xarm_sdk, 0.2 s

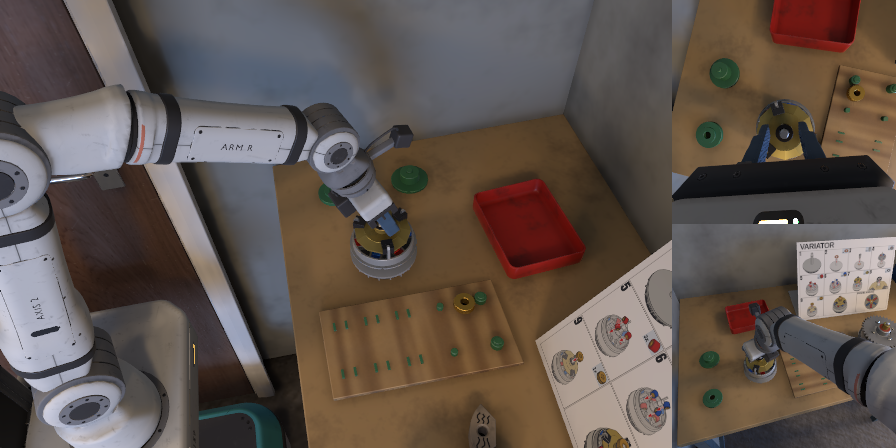R 538 160 109, 33 11 -94, 31 -95 0, 40. Camera 435 -421 829, 3 63 -78, 98 -16 -9
arm.set_servo_cartesian([538.0, 159.8, 109.0, -179.8, -20.5, 18.0])
arm.set_gripper_position(309)

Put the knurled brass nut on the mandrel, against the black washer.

arm.set_servo_cartesian([538.0, 159.7, 108.8, -179.8, -20.5, 18.0])
arm.set_gripper_position(313)
